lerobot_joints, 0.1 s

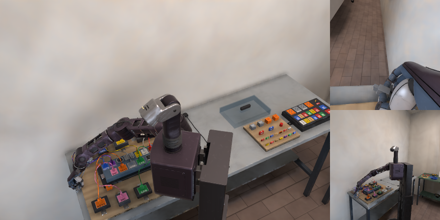R joints 65 20 -97 49 92 -39 26, 581 -63 7, -35 27 -90, 94 16 -31, 3, tips 15 28 90, 15 49 92, 6 37 55, -8 36 49, -18 35 45. Torso joints 772. Base. Camera -145 697 1311, 22 -72 -65, -97 -25 -6
{"j1.pos": 65.3, "j2.pos": 19.7, "j3.pos": -97.5, "j4.pos": 48.9, "j5.pos": 91.9, "j6.pos": -39.0, "j7.pos": 25.7, "grip.pos": 3, "thumb_x.pos": 14.9, "thumb_y.pos": 27.9, "thumb_z.pos": 89.9, "index_x.pos": 15.5, "index_y.pos": 48.9, "index_z.pos": 92.1, "middle_x.pos": 5.5, "middle_y.pos": 37.3, "middle_z.pos": 55.0, "ring_x.pos": -8.0, "ring_y.pos": 35.7, "ring_z.pos": 48.8, "little_x.pos": -18.4, "little_y.pos": 34.6, "little_z.pos": 44.6, "t1.pos": 772.2, "forward.pos": 0.0, "left.pos": 0.0, "turn_left.pos": 0.0}

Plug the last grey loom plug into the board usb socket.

{"j1.pos": 66.5, "j2.pos": 23.9, "j3.pos": -98.0, "j4.pos": 56.6, "j5.pos": 89.1, "j6.pos": -36.4, "j7.pos": 29.1, "grip.pos": 1, "thumb_x.pos": 15.8, "thumb_y.pos": 31.1, "thumb_z.pos": 88.9, "index_x.pos": 16.1, "index_y.pos": 44.9, "index_z.pos": 90.1, "middle_x.pos": 5.5, "middle_y.pos": 37.3, "middle_z.pos": 55.6, "ring_x.pos": -8.1, "ring_y.pos": 35.7, "ring_z.pos": 48.6, "little_x.pos": -18.2, "little_y.pos": 34.7, "little_z.pos": 44.6, "t1.pos": 772.2, "forward.pos": 0.1, "left.pos": 0.2, "turn_left.pos": 0.0}
